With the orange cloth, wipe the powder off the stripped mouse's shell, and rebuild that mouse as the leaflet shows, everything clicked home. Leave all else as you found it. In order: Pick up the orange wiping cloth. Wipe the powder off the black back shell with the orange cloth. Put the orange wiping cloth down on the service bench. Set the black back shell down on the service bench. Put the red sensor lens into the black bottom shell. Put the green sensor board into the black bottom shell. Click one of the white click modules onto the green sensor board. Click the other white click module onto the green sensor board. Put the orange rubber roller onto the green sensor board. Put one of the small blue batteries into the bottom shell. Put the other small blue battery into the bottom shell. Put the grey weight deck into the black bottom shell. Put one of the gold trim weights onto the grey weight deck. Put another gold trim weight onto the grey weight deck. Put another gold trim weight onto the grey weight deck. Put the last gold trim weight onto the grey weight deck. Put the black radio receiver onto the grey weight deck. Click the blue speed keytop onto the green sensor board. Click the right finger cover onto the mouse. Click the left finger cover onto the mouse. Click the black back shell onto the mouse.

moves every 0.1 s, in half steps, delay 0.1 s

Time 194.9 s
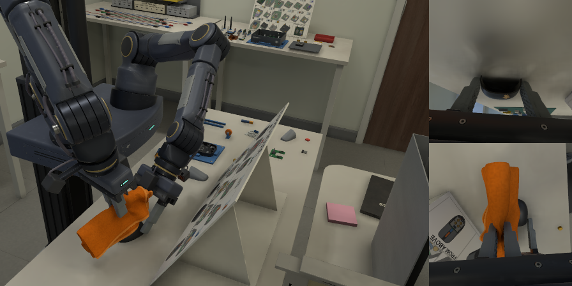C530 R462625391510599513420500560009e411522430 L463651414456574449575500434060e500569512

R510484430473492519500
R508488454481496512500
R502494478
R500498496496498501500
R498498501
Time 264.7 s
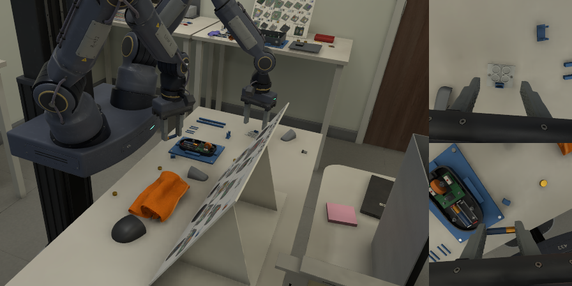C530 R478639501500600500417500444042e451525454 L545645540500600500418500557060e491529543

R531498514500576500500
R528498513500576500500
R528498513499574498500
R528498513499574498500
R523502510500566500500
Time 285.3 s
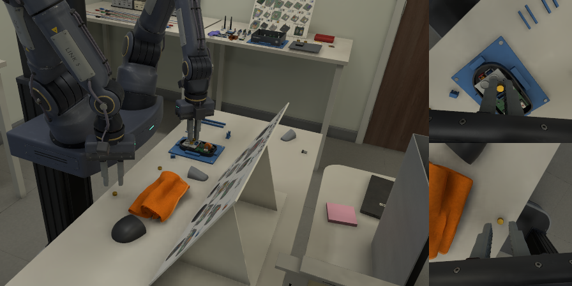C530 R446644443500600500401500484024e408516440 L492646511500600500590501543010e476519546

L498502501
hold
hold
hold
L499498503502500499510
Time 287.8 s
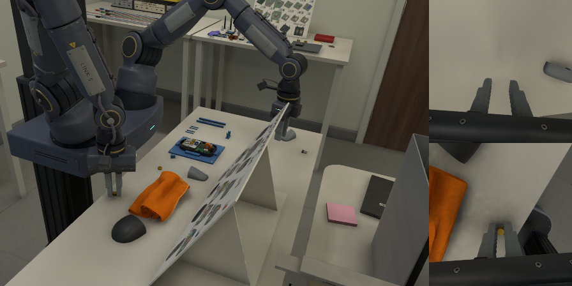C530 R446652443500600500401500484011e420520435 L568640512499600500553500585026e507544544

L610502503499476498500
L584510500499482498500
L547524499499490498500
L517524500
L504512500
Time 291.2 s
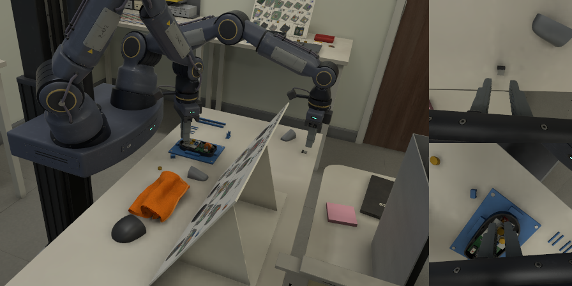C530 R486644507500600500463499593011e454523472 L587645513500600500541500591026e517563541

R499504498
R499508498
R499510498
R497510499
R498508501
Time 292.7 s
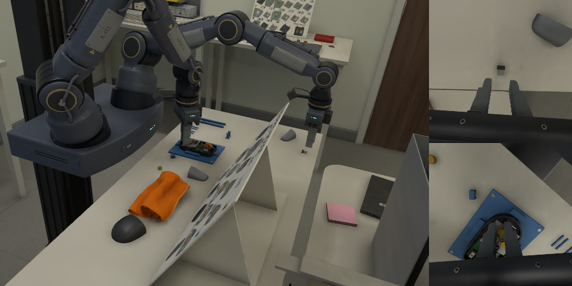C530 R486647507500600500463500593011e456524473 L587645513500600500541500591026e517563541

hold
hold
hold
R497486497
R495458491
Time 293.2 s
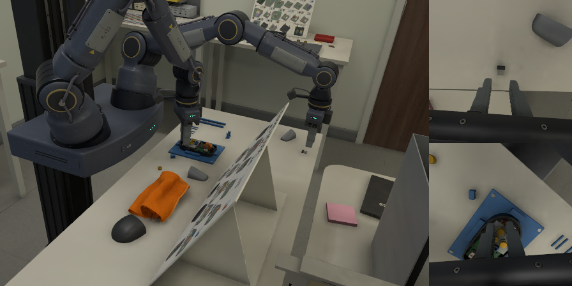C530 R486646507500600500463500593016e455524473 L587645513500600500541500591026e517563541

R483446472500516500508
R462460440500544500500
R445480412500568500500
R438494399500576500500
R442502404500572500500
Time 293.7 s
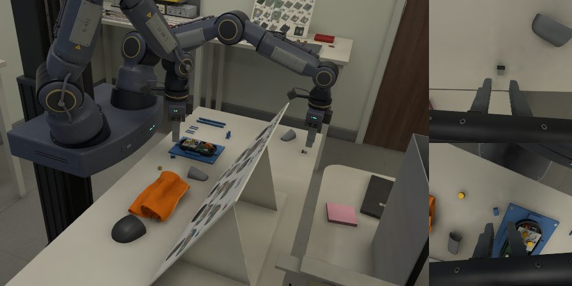C530 R477638490500600500503500600024e439516463 L587645513500600500541500591026e517563541

R450508419498562501500
R467518446498542501500
R480530471498522501500
R491532488
hold
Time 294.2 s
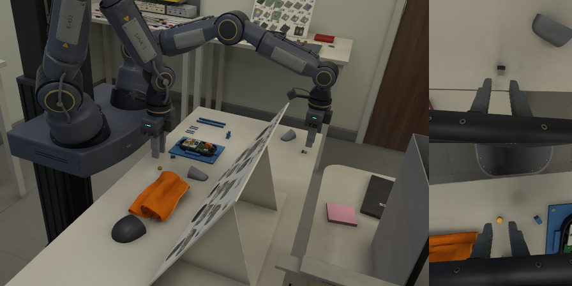C530 R469643477500600500536500593024e436516460 L587645513500600500541500591026e517563541

hold
R498498501
hold
R498508501
R498526501
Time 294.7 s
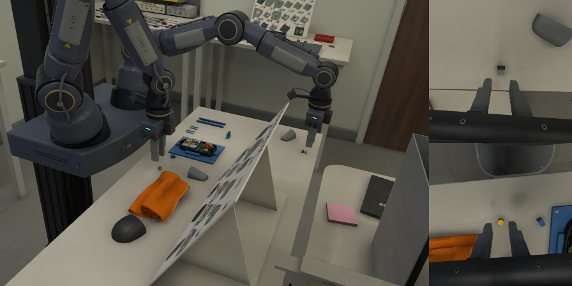C530 R469644477500600500536500593024e438516461 L587645513500600500541500591026e517563541

R498538501
R498538501
R498528501
R498514501
hold
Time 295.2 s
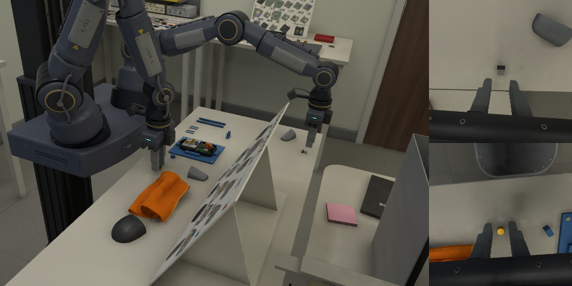C530 R469652477499600500536501593024e447520465 L587645513500600500541500591026e517563541

hold
R497498499502498499476
hold
R498500501500500500500
hold
hold
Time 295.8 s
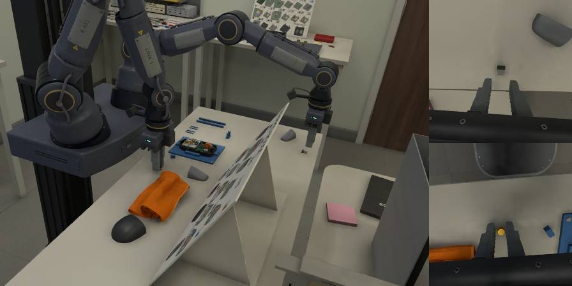C530 R469652477500600500535500594011e447520465 L587645513500600500541500591026e517563541

hold
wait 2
R498472501
R501444504500502500500
R512432525499516498500
R525440550500532500500
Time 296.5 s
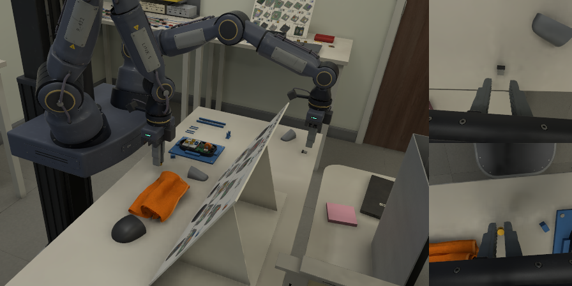C530 R470645478500600500537500593011e437516462 L587645513500600500541500591026e517563541

R542462578500546500500
R551484596500558500500
R554498603500562500500
R554500602502562499500
R546504587502556499500
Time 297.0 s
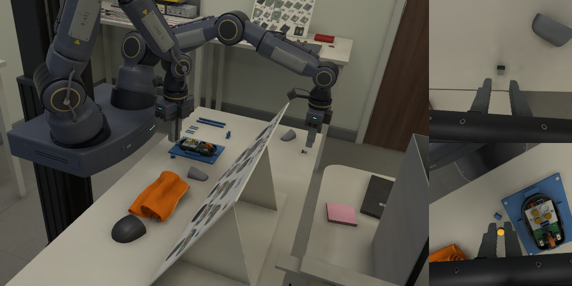C530 R482638500499600499575501566011e443517480 L587645513500600500541500591026e517563541

R534510568502546499500
R520522542502526499500
R509530518
R501522504
hold
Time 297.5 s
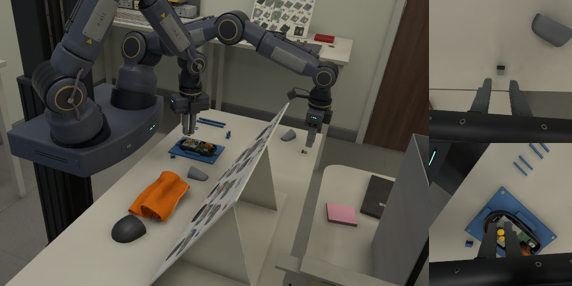C530 R489643513499600500590501543011e449522490 L587645513500600500541500591026e517563541

hold
hold
R500502500499502498500
R500506500
R498510501
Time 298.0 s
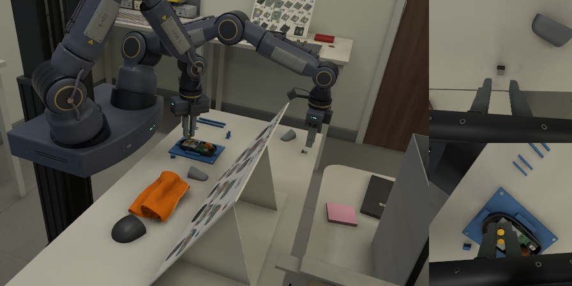C530 R489644513500600500590500543011e449522491 L587645513500600500541500591026e517563541

R497510499
R497508499
R497506499
hold
hold
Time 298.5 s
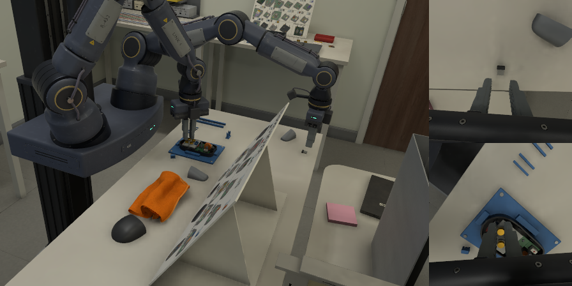C530 R489647513500600500590500543011e450523491 L587645513500600500541500591026e517563541

hold
hold
hold
R498500501500500500510
R498500501500500500505
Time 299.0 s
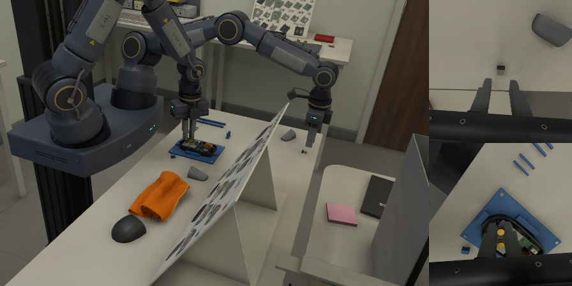C530 R489647513500600500590500543011e450523491 L587645513500600500541500591026e517563541

hold
hold
hold
hold
hold
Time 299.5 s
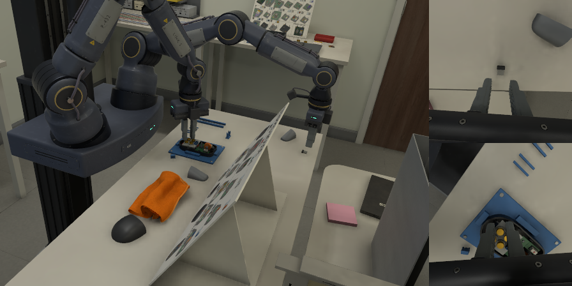C530 R489647513500600500590500543016e450523492 L587645513500600500541500591026e517563541

R499480496 L496510501500498500500
R499450492500500500510 L496528501
R501438480500480500500 L496538501
R501448468500450500500 L497538499
R502466454500430500500 L497526499
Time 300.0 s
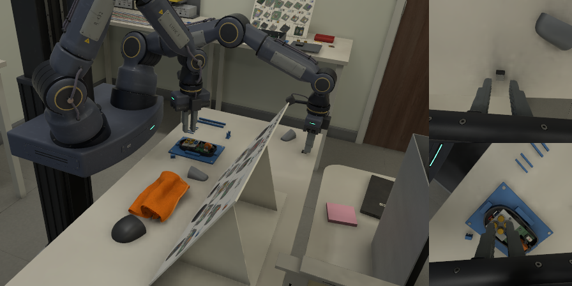C530 R489637509500600500582500557025e445518484 L586651513500600500540500592026e518566541

R503472445500422500500 L497510499500498500474
R501474442500420500500
R502476444500420500500 L498498501
R504476443498420501500
R504476443498420501500
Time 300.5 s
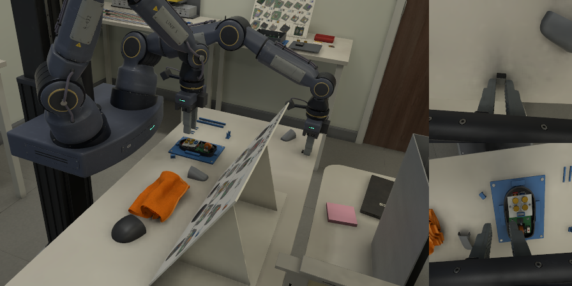C530 R490630495500600500525500597026e441517466 L586653513500600500539500592011e518567540

R503474441500418500500
R504474443500420500500
R503474441500418500500
R504476443500420500500
R502476444500420500500
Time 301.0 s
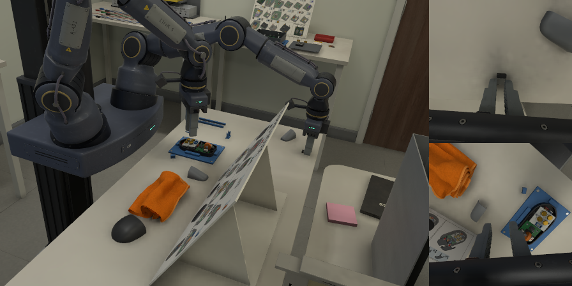C530 R492624479500600500454499589026e435517453 L586653513500600500539500592011e518567541

R504474443500418500500
R504474443500420500500
R505476445499422498500
R502480450499430498500
R502482461500444500500
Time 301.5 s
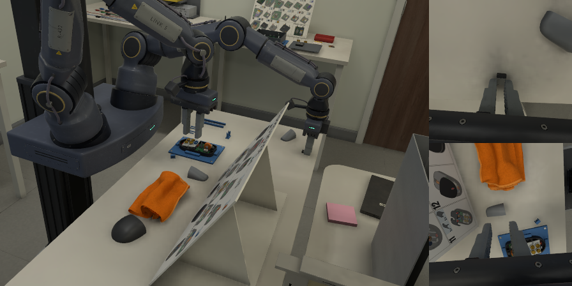C530 R493617465500600500408500538026e429518444 L586653513500600500539500592011e518567541

R501488474500462500500
R499492485498476501500
R499496492498488501500
R499496498500496500500
R498498501
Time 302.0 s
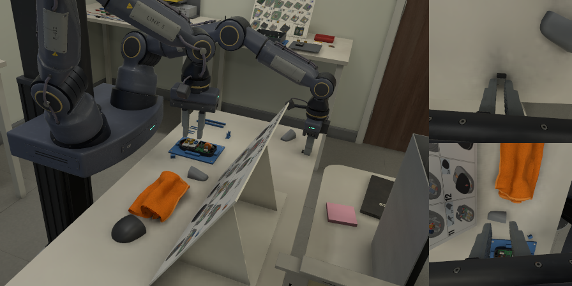C530 R493616460500600500402499519026e428518442 L586653513500600500539500592011e518567540

hold
hold
hold
R507500525 L498468501
R517500549 L494436500
R527500575 L481416501502492506500
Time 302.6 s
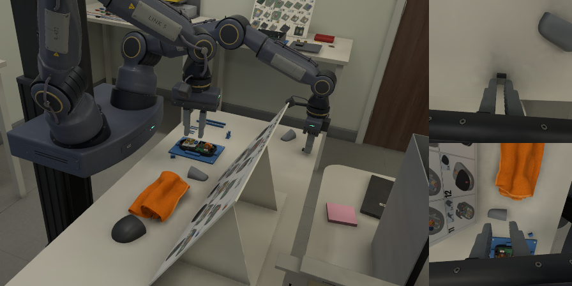C530 R495616465500600500402500519026e430518444 L586647513500600500539500592011e517564541

R530500591 L460418500506480515500
R536502600 L434444495509462531500
R536502600 L409472492510448543500
R533502592 L395492489507440553500
R525500576 L393492489501440553500
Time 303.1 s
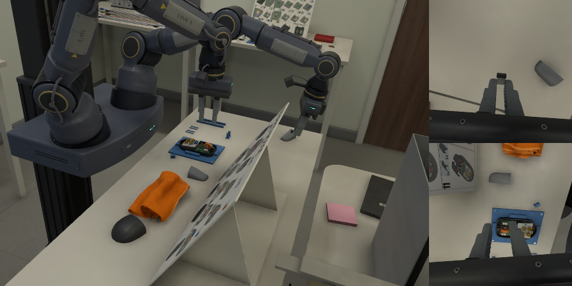C530 R504616489499600500402499519026e445521453 L569635511472596501505500600011e515560540

R518500558 L390492486495438555500
R512500538 L390490482490436553500e500472534
R505500518 L396490480483438551500
R500498504 L399488476478438549500
L403488475473438547500
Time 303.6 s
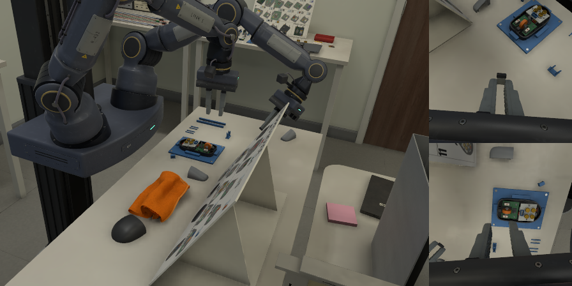C530 R507617498499600500402499519026e450523457 L542633506440572467452500588011e514551551

L405486476470438544500
L410486478464438539500
L412484478460438535500
L417484478458438529500
L422486480458442525500e502506572
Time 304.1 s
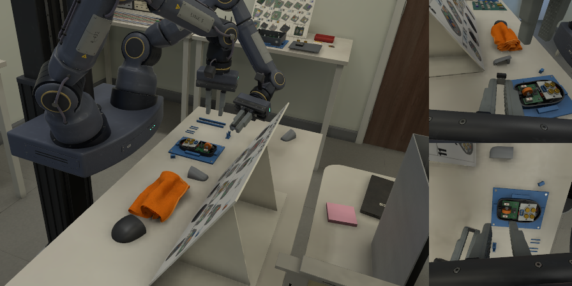C530 R507616498500600500402500519026e450523457 L519629500453533418413500549011e511544572

L435488486462450519500e511522556
L447492490470460511500
L466494494479474506500
L480496497488484502500
hold
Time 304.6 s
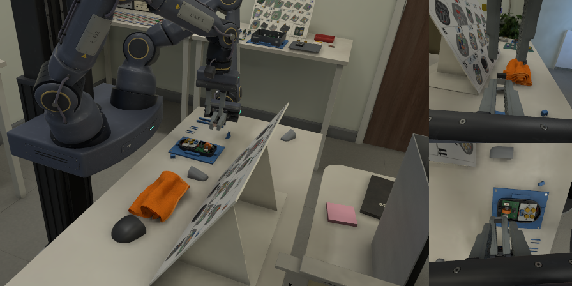C530 R507617498500600500402500519026e450523457 L508627498480508402402499520011e514549582

hold
hold
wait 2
L496500500
L495500498498500501500
hold
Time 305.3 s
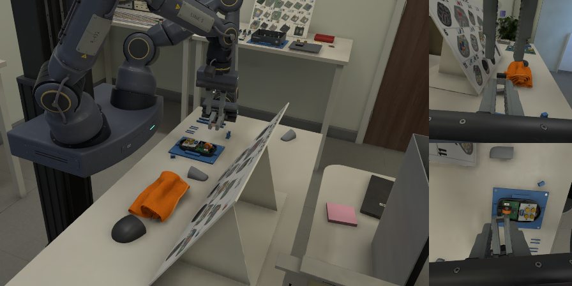C530 R507617498500600500402500519026e450523457 L507627498481507402402499519011e514550582

L497498499500500500500
hold
hold
R497514499499500498500
R497530497
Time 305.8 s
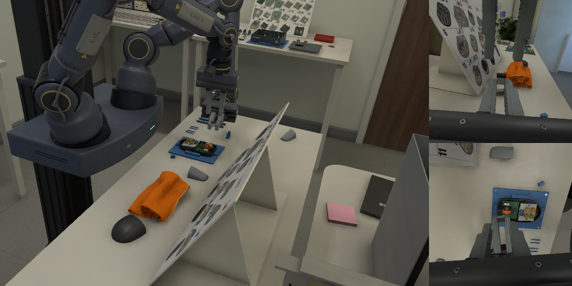C530 R507618498500600500402500519026e451523457 L507627498481507402402499519011e514550582

R497536499
R497530499
R497516499
R497506499
hold
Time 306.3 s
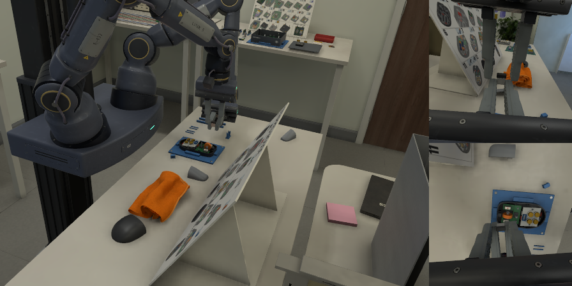C530 R507624498500600500402500519026e453525458 L507627498481507402402499519011e514550582

hold
R498498501500500500474
hold
hold
hold
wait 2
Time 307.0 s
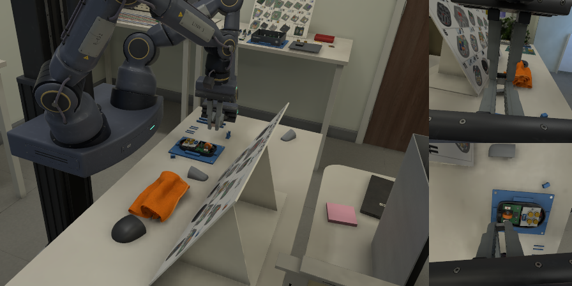C530 R507624498500600500402500519013e453525458 L507627498481507402402499519011e514550582

hold
hold
L498500501500500500513
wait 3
L501498508
L503496525
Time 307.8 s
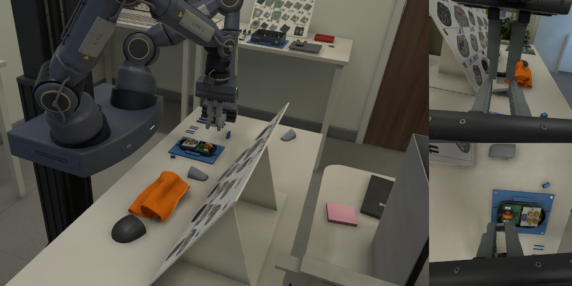C530 R507624498500600500402500519013e453525458 L507627498481507402402499519024e514550582

L506496545
L508494561
L512494570
L512494570
R496490500500504500500 L513498557504508499540
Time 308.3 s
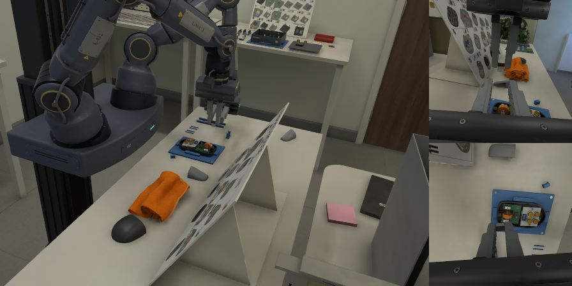C530 R507624498500600500402500519013e453525458 L510626514481507402402499519024e510547590

R494472502500512500500 L517502532511520496540
R491472504500530500500 L521506511519536493540
R486494508500554500500 L527512509526550490540
R480516510500572500500 L535516512530560484529
R480526514500578500500 L539516517533566479500
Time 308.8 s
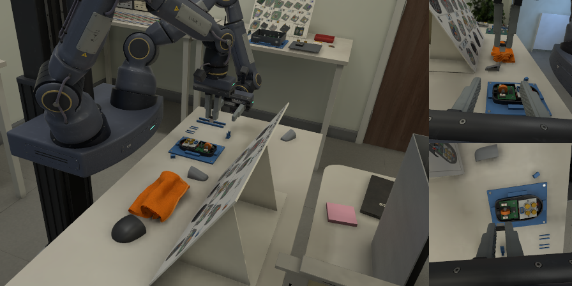C530 R505622500500600500415500553013e450522461 L517629520450526417414500551072e511545582

R479530512500578500500 L542516520531568475500
R479532512500580500500 L547516523527568470500
R479530512500580500500 L549516522522568468500
R480530514500580500500 L551516521519570465500
R479530512499580498500 L553516521516570462500
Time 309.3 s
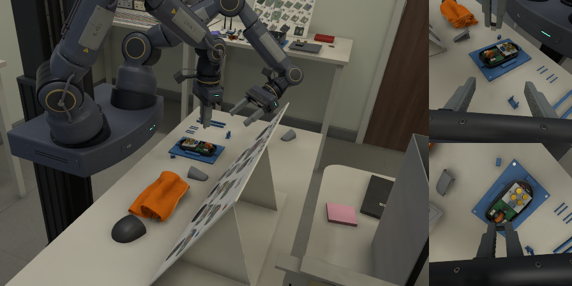C530 R500630503500600500471500596013e450521470 L530633526425558468460499592073e516550565

R479530512499578498500 L555516522509568462500
R479528512500576500500 L557514521504568460500
R483526511500568500500 L559514520500570460500
R488528507502550499500 L562514517496570461500
R491532505502526499500 L563514514490570463500
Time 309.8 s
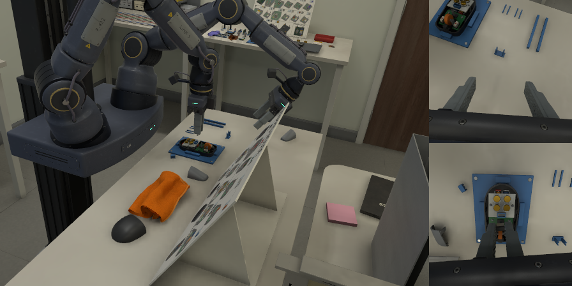C530 R496638506500600500532500595013e450521480 L546637532446583512521499598073e515552553

R494528502500510500500 L564514512484570463500
L564512510480568465500
R498502501 L565510507476570466500
L564510506473570469500
L562510504470568473500
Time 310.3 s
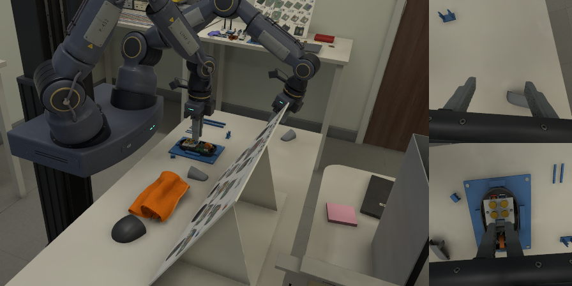C530 R495642507500600500537500593013e452523482 L562640534480596519570500572073e512547554

L556508502468564478500
L547510499473554485500
L530516499481536490500
L516516498489520493500
hold
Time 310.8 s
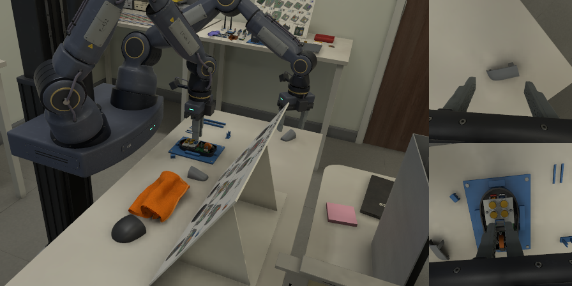C530 R496642507500600500536500593013e452523482 L575644534500600500595500532073e514547566

hold
hold
R496498500499500498500
R496500500499498496500
R496504500
R497508499
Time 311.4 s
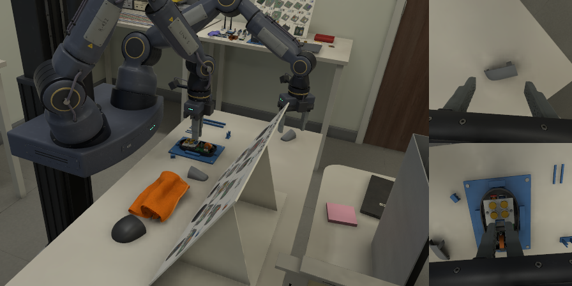C530 R495642507501600499536500593013e452522482 L575644534501600500595500531073e514547566

R497510499
R499510498
R499508498
R499504498
R497502499
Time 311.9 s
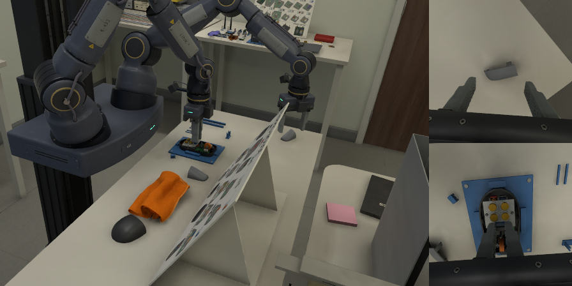C530 R495644507501600499536500593013e454523483 L575644534501600500595500532073e514547566

hold
hold
hold
R498498501500500500510
R498498501500500500505
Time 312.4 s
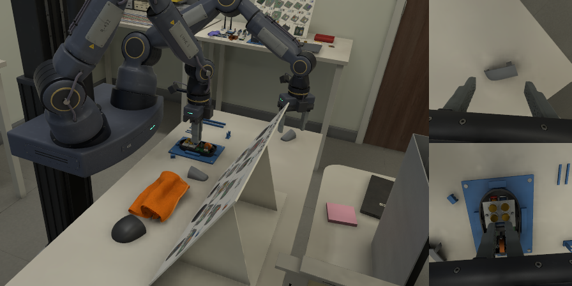C530 R495645507501600499536501593013e454524483 L575644534501600500595500532073e514547566

hold
hold
R493490494500496500500
R487472488500490500500
R469468475502474499500
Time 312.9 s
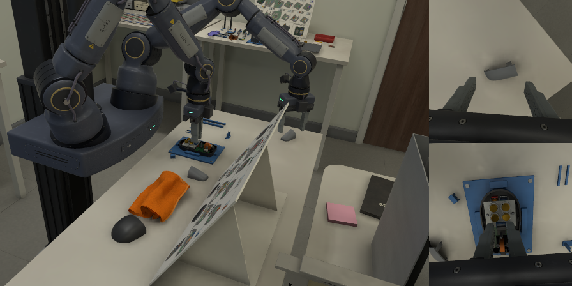C530 R494642506501600499532501595018e452522481 L575645534501600500595500532073e514547566

R446480460503452501500
R433494448501438502500
R433500446501436502500
R446506459501450502500
R467516476498470501500
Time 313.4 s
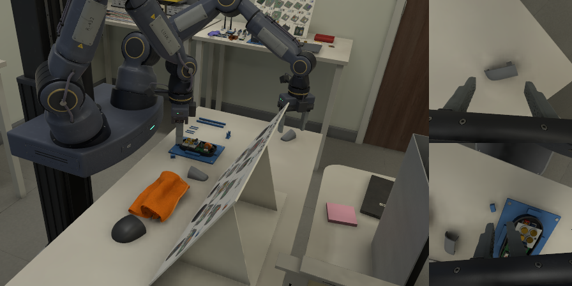C530 R481640495500600501489499599018e444518469 L575644534501600500595500532073e514547566

R486518490498486501500
R492510497
hold
hold
hold
R499518498500504500500
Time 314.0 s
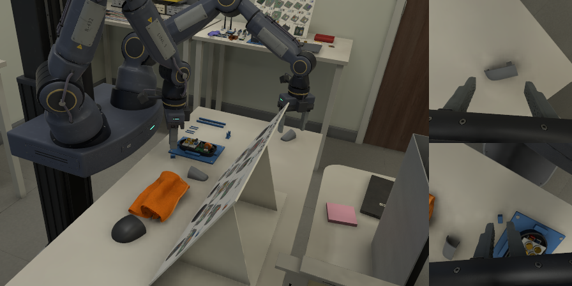C530 R478643493500600500480500598018e445518468 L575644534501600500595500532073e514547566

R499538498500506500500
R497542499
R498534501
R498518501
hold
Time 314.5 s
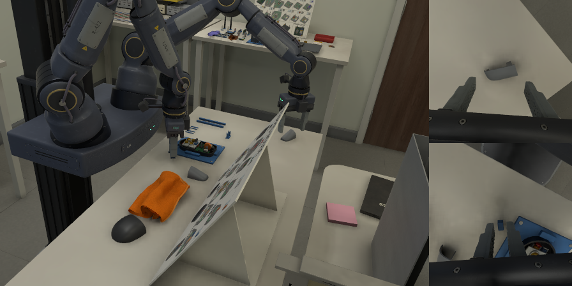C530 R478651493499600500482500598018e452522472 L575644534501600500595500532073e514547566

hold
R497500499502500499482
hold
hold
hold
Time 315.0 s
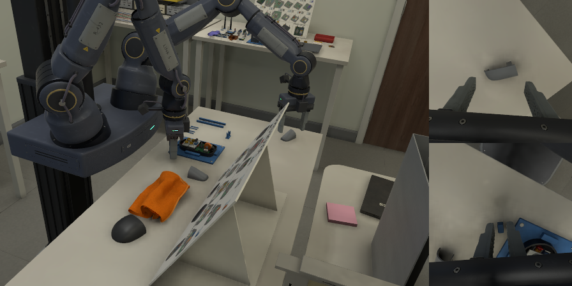C530 R478652493500600501482499598018e452522471 L575644534501600500595500532073e514547566

hold
hold
hold
hold
R501468502
R507442506500504500500
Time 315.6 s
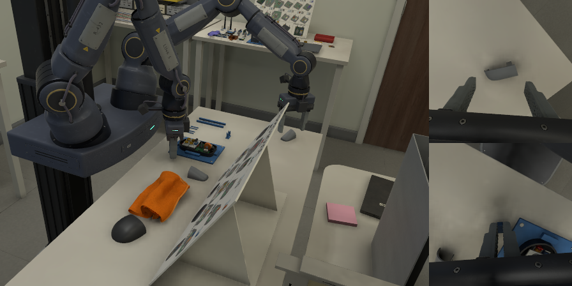C530 R478651493500600501482499598008e452522471 L575644534501600500595500532073e514547566

R533440520500526500500
R560458533500550500500
R579476545500562500500
R582492548500564500500
R564504540500552500500
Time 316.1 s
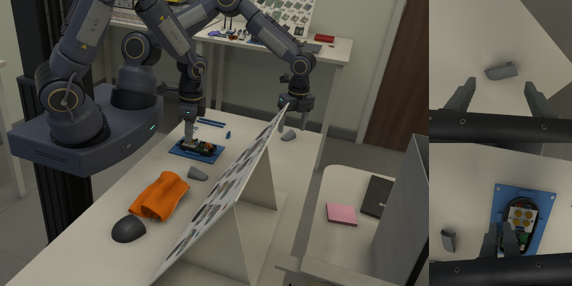C530 R494640502499600501524500597008e451521476 L575644534501600500595500532073e514547566

R539508524499532498500
R519506510499516498500
hold
hold
hold
hold
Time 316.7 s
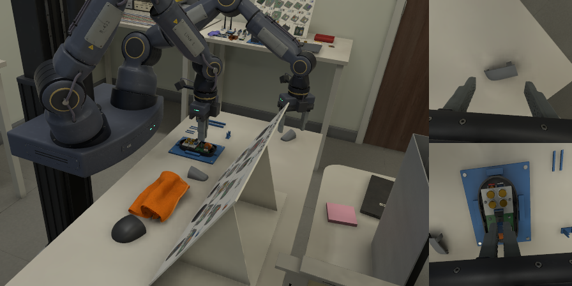C530 R500641505500600500538500592008e454524481 L575644534501600500595500532073e514547566

hold
R497498497
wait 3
R498500501
R498502501
R498506501
